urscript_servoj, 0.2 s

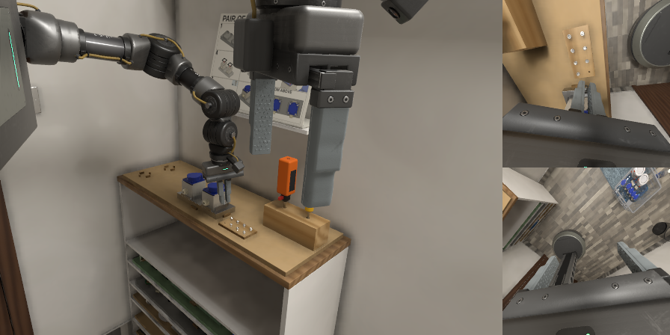R joints -28 136 36 114 -71 35 145, 441 -396 467, 0 0 -100, 0 -100 0, 110. L joints 84 29 -114 84 -61 -8 59, 570 268 105, 9 3 -99, -99 -7 -10, 8. Torso joints 918. Base. Camera 316 -661 570, 32 88 -35, 95 -32 5
servoj([-0.4820, 2.3668, 0.6329, 1.9920, -1.2410, 0.6137, 2.5359]) # right
rq_move(0) # right
servoj([1.4724, 0.5057, -1.9914, 1.4623, -1.0717, -0.1339, 1.0311]) # left
rq_move(237) # left
set_torso([0.918])
set_base([0.000, 0.000, 0.0000])

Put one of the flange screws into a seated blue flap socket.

servoj([-0.4830, 2.3677, 0.6331, 1.9914, -1.2403, 0.6132, 2.5363]) # right
servoj([1.5537, 0.5534, -2.0772, 1.6286, -1.0380, -0.2088, 0.7802]) # left
rq_move(255) # left
set_base([0.000, 0.000, 0.0003])
